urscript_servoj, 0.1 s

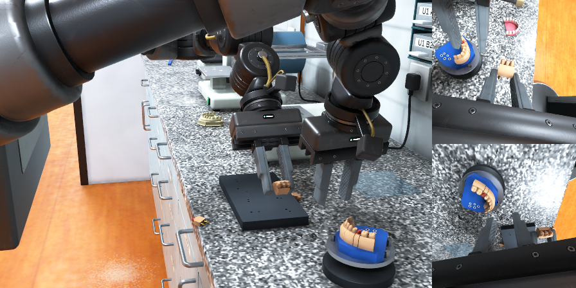R joints 114 17 -115 96 -55 23 79, 549 -80 132, 1 25 -97, -100 -7 -3, 30. L joints 86 26 -81 110 -54 3 83, 483 -29 128, 0 -69 -72, -100 2 -2, 23. Torso joints 721. Camera 246 -691 429, 20 93 -32, 98 -21 0
servoj([1.9913, 0.3040, -2.0005, 1.6788, -0.9654, 0.3982, 1.3730]) # right
rq_move(187) # right
servoj([1.4953, 0.4462, -1.4221, 1.9207, -0.9373, 0.0511, 1.4573]) # left
rq_move(202) # left
set_torso([0.721])

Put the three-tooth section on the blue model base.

servoj([2.0009, 0.4335, -1.9893, 1.8102, -0.8297, 0.3753, 0.9927]) # right
servoj([1.4947, 0.4468, -1.4233, 1.9305, -0.9206, 0.0437, 1.4880]) # left
rq_move(255) # left
set_torso([0.719])
